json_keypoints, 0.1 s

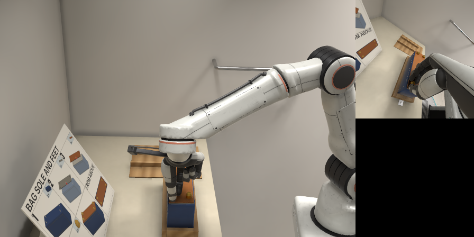R 567 103 141, 0 0 -100, 2 -100 0, 10, tips 21 52 175, 34 82 177, 8 83 177, -14 58 84, -31 58 76. Base. Camera 431 1059 862, 12 -89 -45, -99 -16 4
{"arm": {"points": [566.9, 103.3, 260.5, 566.8, 118.2, 140.5, 567.3, 88.3, 140.5], "thumb": [21.2, 51.6, 175.3], "index": [33.8, 81.9, 177.1], "middle": [8.3, 83.4, 177.1], "ring": [-14.0, 57.9, 84.3], "little": [-30.9, 58.1, 76.1]}, "base": [0.0, 0.0, 0.000]}

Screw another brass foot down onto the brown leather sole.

{"arm": {"points": [564.4, 103.7, 261.7, 559.1, 117.0, 141.7, 572.6, 90.5, 141.8], "thumb": [21.0, 51.8, 175.1], "index": [33.8, 82.0, 177.0], "middle": [8.3, 83.6, 177.0], "ring": [-14.1, 57.8, 84.3], "little": [-30.5, 58.1, 76.3]}, "base": [-0.1, 0.0, 0.000]}
